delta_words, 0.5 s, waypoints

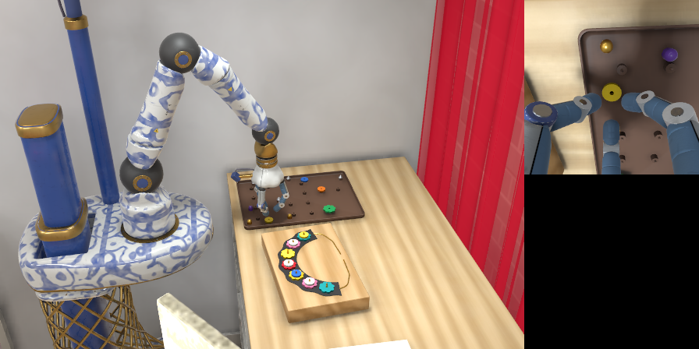R -15 980 1436, 1 100 0, 42 0 91, 25, tips 0 -20 146, 18 10 147, -18 10 146. Base. Camera 1871, -2 52 86, 100 4 0

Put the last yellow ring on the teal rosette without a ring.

R left 1 down 30 away 1 tipaway 0 open 1t500500500i500500500m499501500 B500500500
